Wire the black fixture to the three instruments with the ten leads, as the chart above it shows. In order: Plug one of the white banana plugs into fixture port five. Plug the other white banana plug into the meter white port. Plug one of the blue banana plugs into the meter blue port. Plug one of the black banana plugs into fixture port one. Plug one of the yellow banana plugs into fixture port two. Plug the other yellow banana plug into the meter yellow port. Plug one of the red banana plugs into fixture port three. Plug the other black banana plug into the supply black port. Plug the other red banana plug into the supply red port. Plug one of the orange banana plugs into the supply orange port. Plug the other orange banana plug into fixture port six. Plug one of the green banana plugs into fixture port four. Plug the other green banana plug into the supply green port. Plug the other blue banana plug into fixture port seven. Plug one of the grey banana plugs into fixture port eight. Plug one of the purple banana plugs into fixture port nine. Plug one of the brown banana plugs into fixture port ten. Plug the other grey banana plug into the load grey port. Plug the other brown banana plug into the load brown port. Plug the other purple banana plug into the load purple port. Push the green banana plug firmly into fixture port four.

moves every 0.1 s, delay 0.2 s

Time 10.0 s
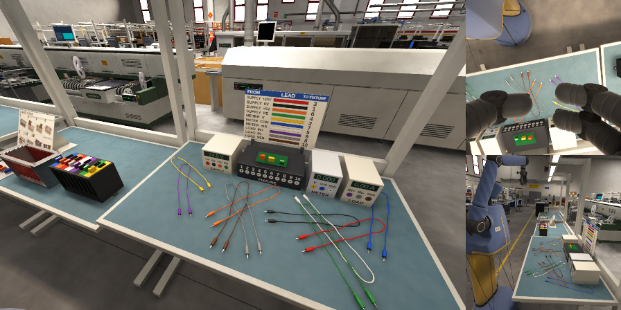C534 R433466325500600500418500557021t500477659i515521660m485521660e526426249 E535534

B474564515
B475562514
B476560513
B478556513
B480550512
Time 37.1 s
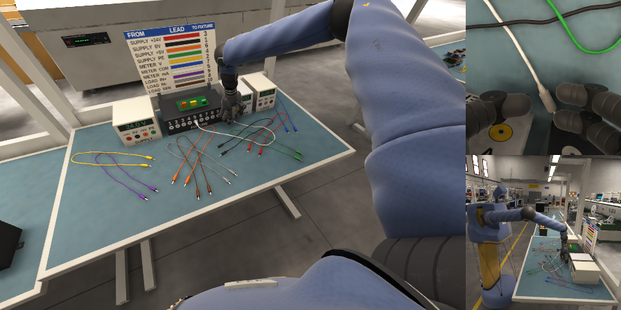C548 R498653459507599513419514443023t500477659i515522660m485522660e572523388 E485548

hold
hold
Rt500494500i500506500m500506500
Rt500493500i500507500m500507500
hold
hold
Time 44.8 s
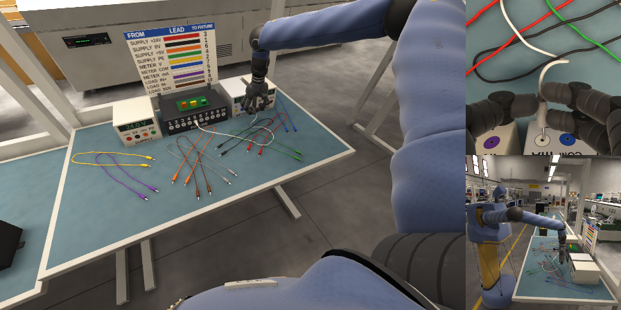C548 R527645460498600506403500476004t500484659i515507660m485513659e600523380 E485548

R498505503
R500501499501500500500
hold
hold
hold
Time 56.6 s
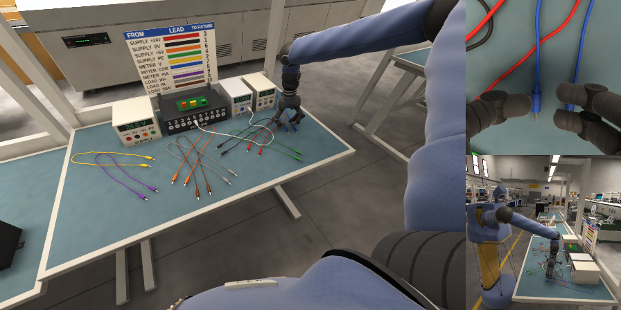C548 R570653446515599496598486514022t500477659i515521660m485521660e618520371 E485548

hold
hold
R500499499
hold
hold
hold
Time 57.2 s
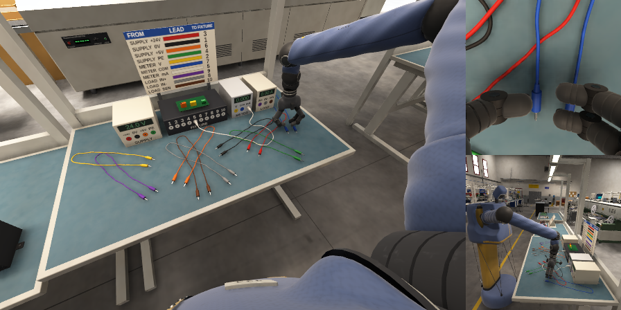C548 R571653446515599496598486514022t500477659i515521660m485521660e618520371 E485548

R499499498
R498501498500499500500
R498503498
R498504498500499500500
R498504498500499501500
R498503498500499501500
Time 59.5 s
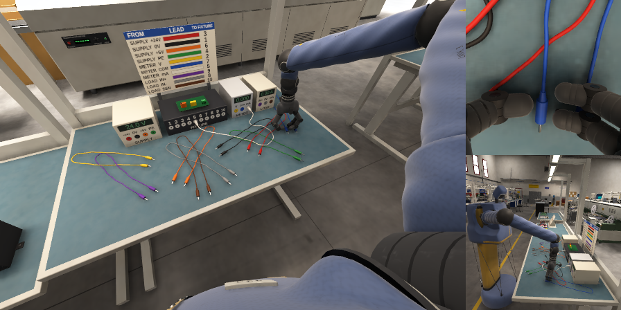C548 R570659445514599496598486516014t500481659i515518660m485518660e618524372 E485548

Rt500503500i500495500m500495500
Rt500503500i500495500m500495500
Rt500504500i500495500m500495500
Rt500504500i500495500m500498500
Rt500500499i500499500
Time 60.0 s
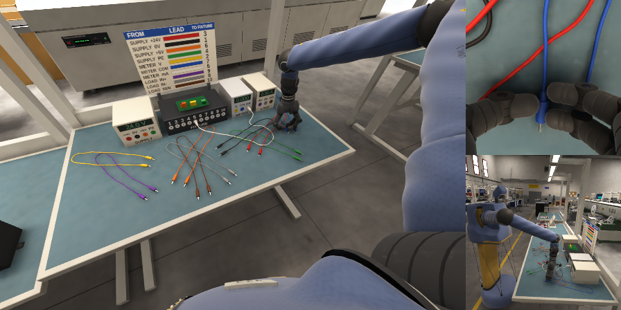C548 R570659445514599496598486516004t500485659i515511660m485513661e618524372 E485548

Rt500506495i500495496m500494496
Rt500512491i500490493m500488493
Rt500517488i500487491m500485490
R499497499i500487492m500485491
R499491499t500518489i500486492m500483491
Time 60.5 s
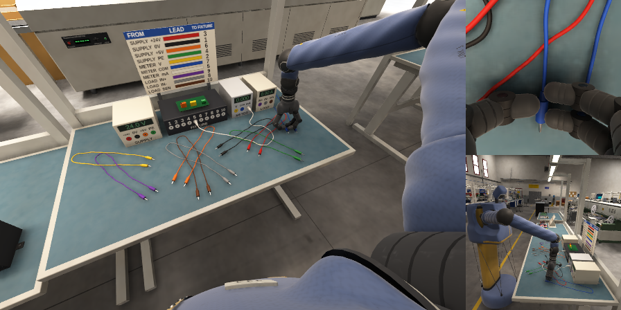C548 R570659445514599496598486516004t500485659i515510660m485513660e618524372 E485548

R499482499500502500500
R499469499500510501500t500518488
R499459499500520503500
R495454499501531505500
R490457499501538505500e509495493
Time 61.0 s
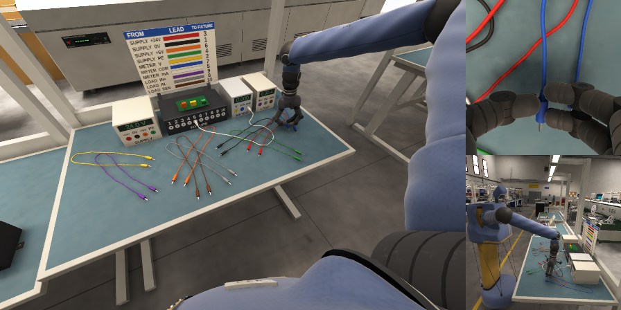C548 R570645445510599494599490496003t500485659i515510660m485512661e621520369 E485548

R482463500501542505500e506498496
R475472500502542505500e506503497
R471482500503542505500e507508498
R469489499504542504500e506510499
R468494499505541504500
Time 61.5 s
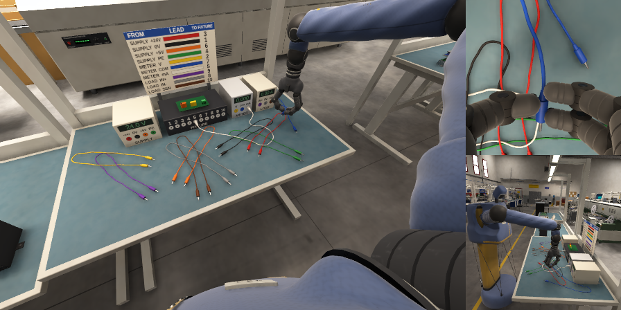C548 R559631446497600495574499433003t500485659i515510660m485512661e626518366 E485548

R468497499505540503500
R468498498505540503500
R468498498506540502500
R468499499506540501500e487503509
R467501500506540500500
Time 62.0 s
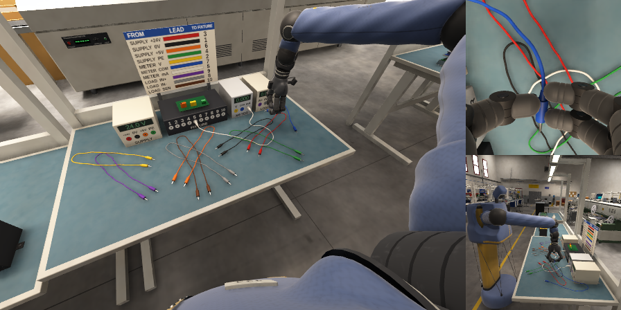C548 R541630446494599510501510401003t500485659i515510660m485512661e627524367 E485548

R465503503506541499500
R465508506506541498500
R468516510506542497500
R470522514505541496500e441511528
R476526516504537496500e437505525
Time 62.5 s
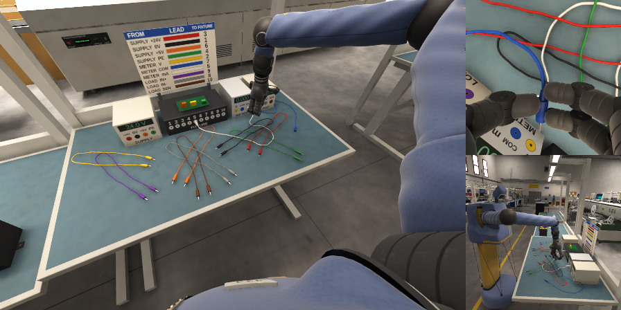C548 R526634450507598519439519423003t500485659i515510660m485512661e609526378 E485548

R483526517503530496500e443498518
R490521513502519497500e457496511
R495513509502509499500e474497506
R498506504501503500500
hold
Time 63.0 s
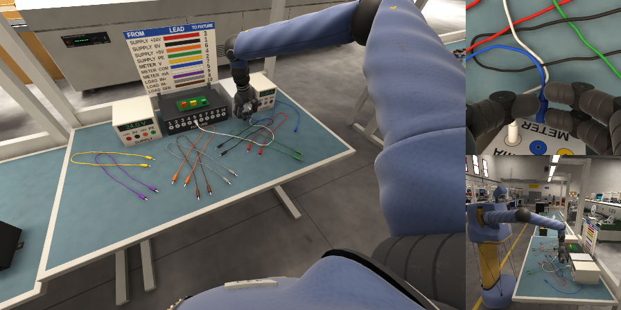C548 R518647457521596516412526459003t500485659i515510660m485512661e584525385 E485548

R499499499
hold
hold
R497499503
R495499508500500499500m500483489
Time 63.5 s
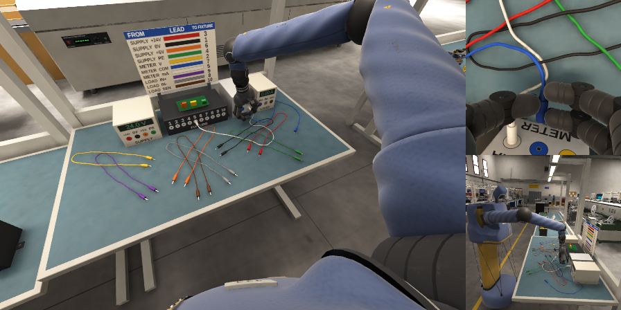C548 R518648458521596516412526460003t500485659i515510660m485512661e583525386 E485548

R493499512
R493499512
R494499511
R495498510
R496498508
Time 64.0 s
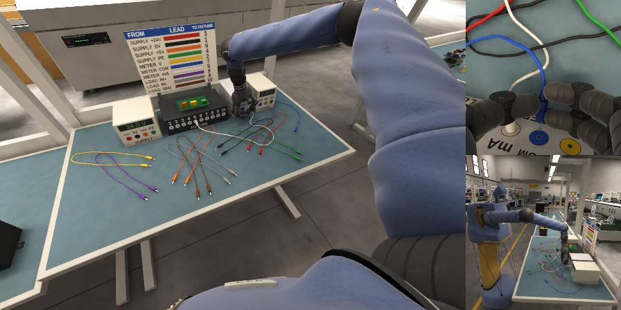C548 R515648464521596516412526460003t500485659i515510660m485512661e577526387 E485548

R496498507
R495498507
R495498509
R495498509
R495498509
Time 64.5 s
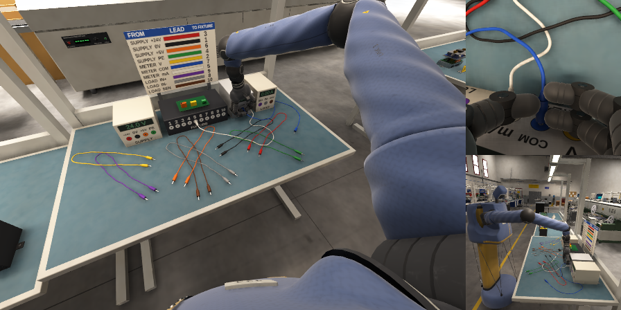C548 R513648468521596516412526459003t500485659i515510660m485512661e572528389 E485548

R495498508t500519487i500485490m500482490
hold
R497497504
R499497500
R499497499e497497500
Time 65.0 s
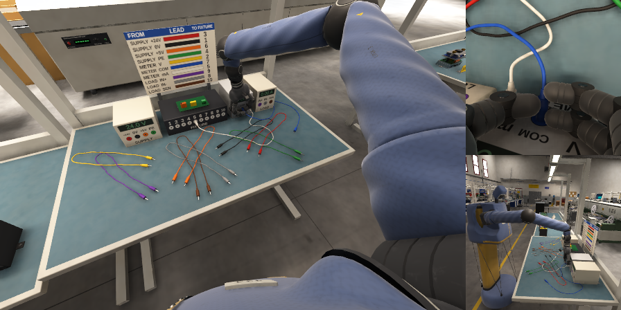C548 R513648470521596516413526459003t500486659i515510661m485513661e571528390 E485548

R499497499e495500501
Re496502501
hold
R500498498
hold
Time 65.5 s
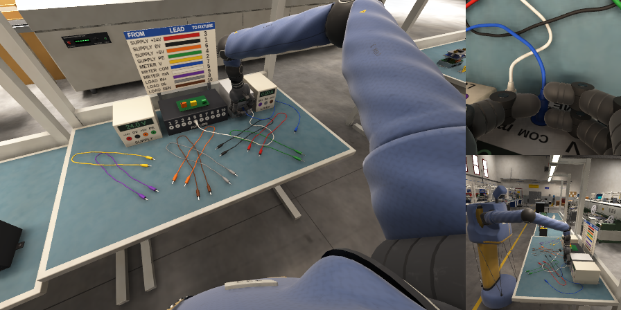C548 R513648469521596516413526459003t500485659i515509661m485512661e571527388 E485548

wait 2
R499498499
Rt500517489i500487492m500485491
Rt500507495i500497496m500494495
Rt500495500i500508499m500505498
Rt500491501i500512500m500509499
Rt500490502i500513501m500510500
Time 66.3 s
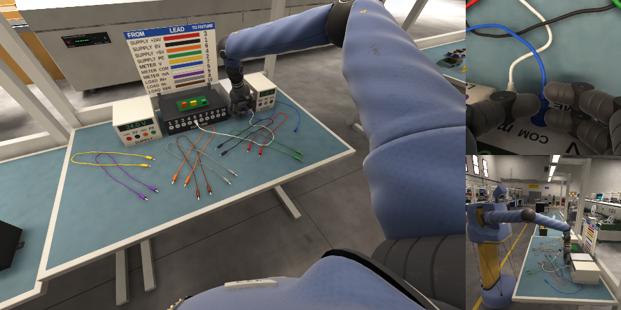C548 R513648469521596516412526459004t500485658i515511659m485513660e572527388 E485548

Rt500494500i500507501m500509501
Rt500499499i500502500m500507501
hold
R499494497m500503500
R498487493e498493499
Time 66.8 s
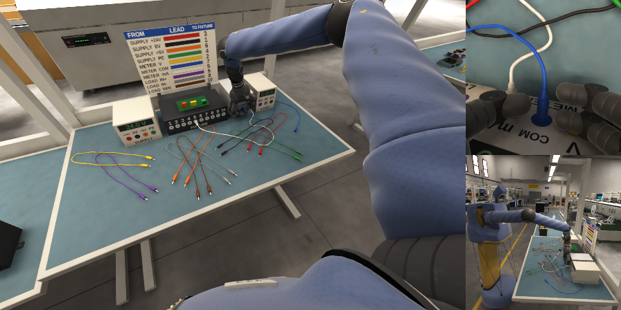C548 R513648469521596516412526460023t500477659i515522660m485524660e572527388 E485548

R495479484499495500500m500499500e501478495
R490473472499486501500m500497500e512470491
R485473461498476503500e525473489
R481481454496466504500e533484489
R477490453495459504500m500499500e534496491
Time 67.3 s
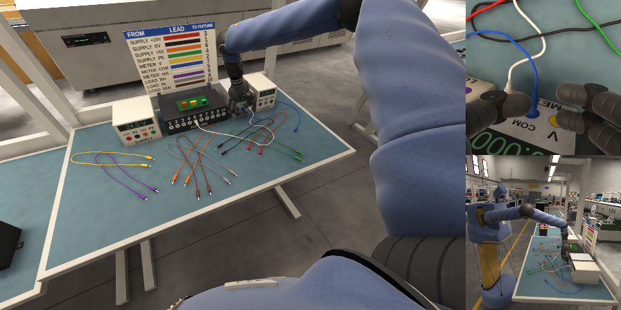C548 R508637456514597519425524438023t500477659i515522660m485523660e578514384 E485548

R476497455494456504500m500499500e528501493
R476498457493455503500e520499494
R477499458493455502500e512498496
R477500458493455501500e505498498
R477500458493455500500e497497500
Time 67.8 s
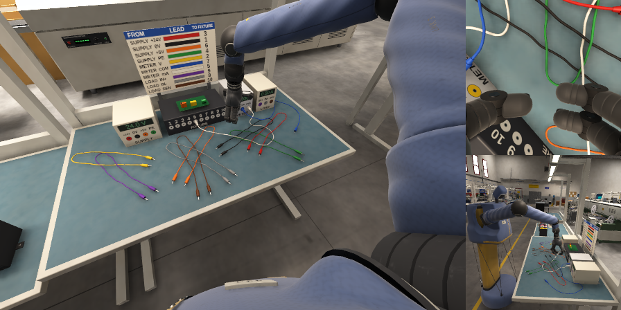C548 R495636433496599513493513401022t500477659i515522660m485522660e590510380 E485548

R476507458493455499500e487498503
R476517460493456499500e478501506
R480528467494461498500e474507509
R488534479495470498500e476514510
R494531489497481499500e482516509
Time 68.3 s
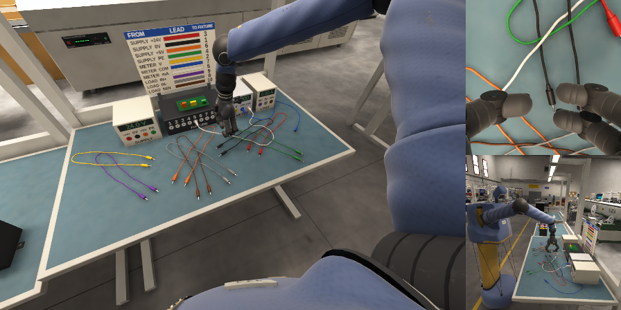C548 R485645414495600498565502424022t500477659i515522660m485522660e583509382 E485548

R498522495499490499500e493518507
R500512498e501518505
hold
hold
R498498499500500500500
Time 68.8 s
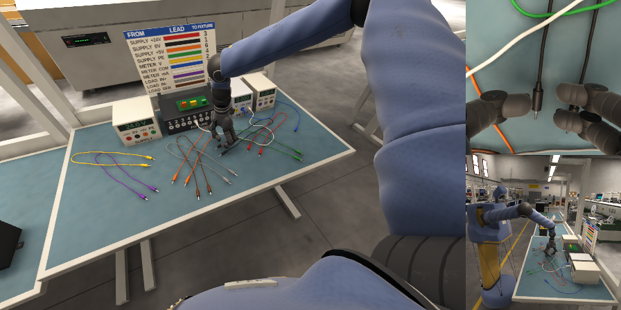C548 R484653412496600496574500433022t500477659i515522660m485522660e578515385 E485548

hold
R498501500500501500500
R497506501500502501500
R497510501500503501500
R498511501
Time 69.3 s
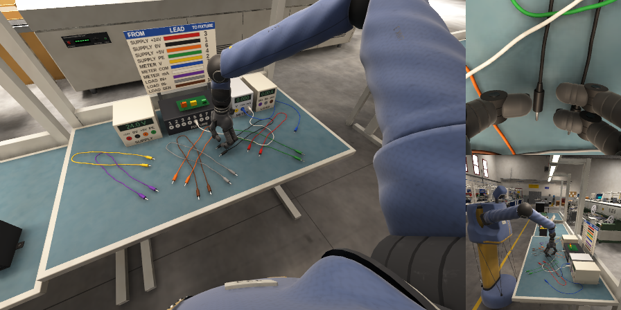C548 R483655413496600496573500432022t500477659i515522660m485522660e578517385 E485548

R498508500
R499503499
R499499499500500500500
hold
hold
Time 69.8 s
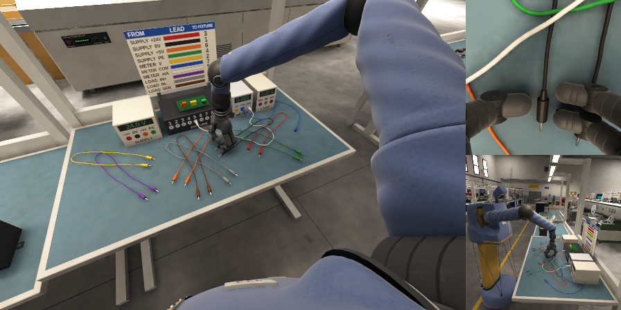C548 R483659413495600495572500431022t500477659i515522660m485521660e577520386 E485548

R500499499t500501500i500498500m500499501
R501499500t500505500i500495500m500495500
Ri500495500
Rt500504500i500495500m500495500
Rt500503500i500495500m500495500
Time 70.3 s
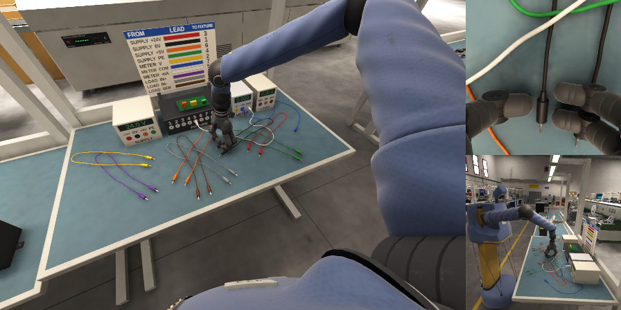C548 R483659414495600495572500431014t500481659i515517660m485517660e578520386 E485548

Rt500503500i500495500m500495500
Rt500504500i500495500m500495500
Rt500504500i500495500m500495500
Rt500499500i500495500m500499500
Rt500503498i500497499m500496498
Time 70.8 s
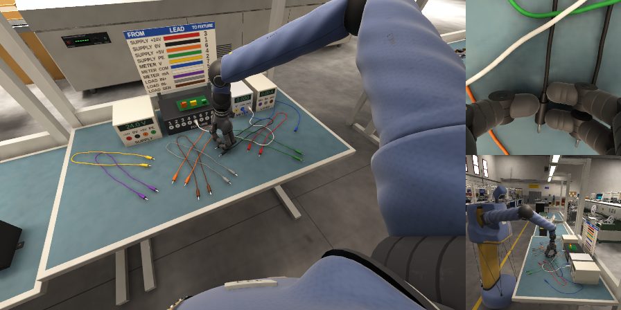C548 R483659414495600495572500431004t500485659i515511660m485513661e578520386 E485548

Rt500511493i500492495m500490495
Rt500509495i500494496m500492496
R500497499t500510495
R500491499t500510494i500493496m500491495
R499482499500501500500m500490495
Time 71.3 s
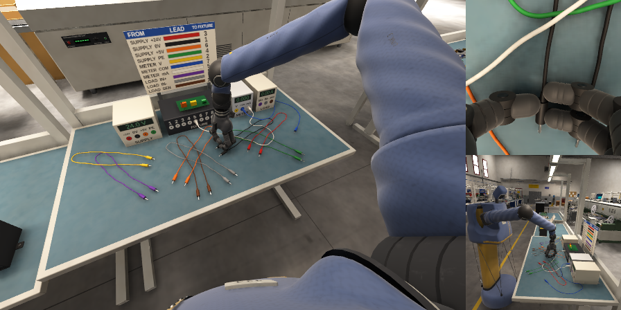C548 R483659414495600495572500431003t500485659i515509660m485512661e578519386 E485548

R499468499500505500500t500511494
R497457498500510500500e506479493
R490450497500516499500t500512493i500492495m500489494
R480452494500520499500
R465466491500523500500t500513492i500490494m500488493
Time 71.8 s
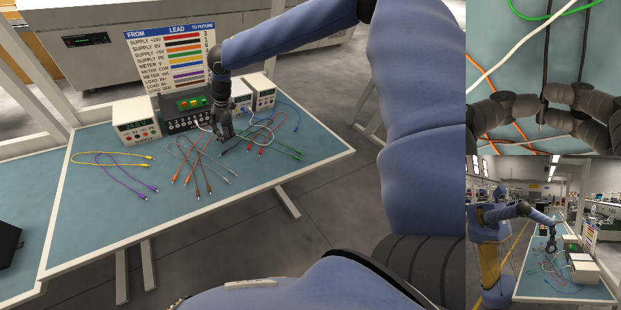C548 R480639413494600497559501419003t500486659i515509660m485513661e580510383 E485548

R453482489500525500500
R447495488500526499500e457507509
R445502486500525500500t500514491m500487492e454511509
R446505486500522500500e455514508
R447506486500519500500t500515490i500489493m500486492e454514506
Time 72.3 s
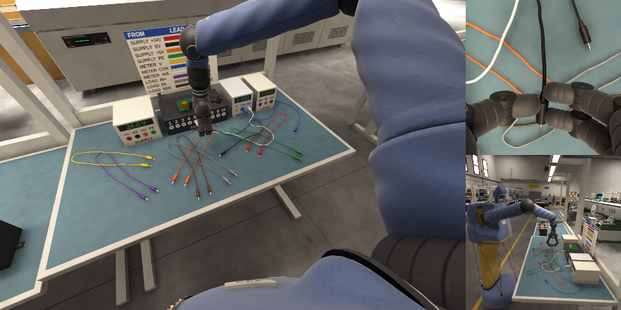C548 R458633408494600499521500402003t500486659i515509660m485513661e563510385 E485548

R446506486500514500500e452514504
R445506486501509501500e451511501
R446506486t500516489i500488492m500485491
R449505488501504501500
R464506497500516500500
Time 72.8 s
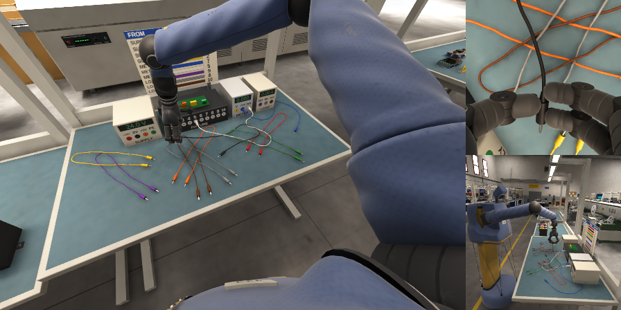C548 R430637401494600500498500400003t500486659i515509660m485513661e537515386 E485548

R483508506500530500500t500518489i500487492m500484491
R502507514501539501500
R513506518501542501500t500518488i500486491m500483490e511518506
R517506519501543500500t500519487i500485490m500482489e507504502
R513508518501541500500e501500500
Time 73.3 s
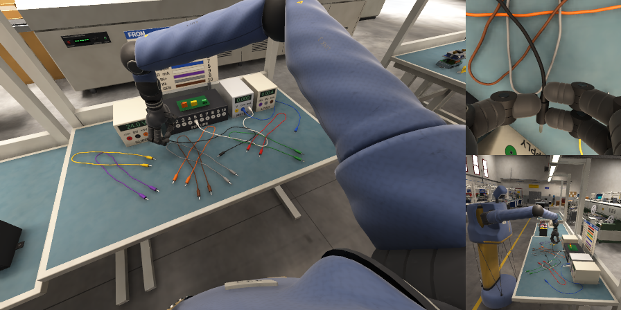C548 R424641407495600503440499420003t500486659i515509661m485513661e531524388 E485548

R507510518501533500500e498507501
R503511518500524500500
R500510515500513500500
R498508510
R497503504
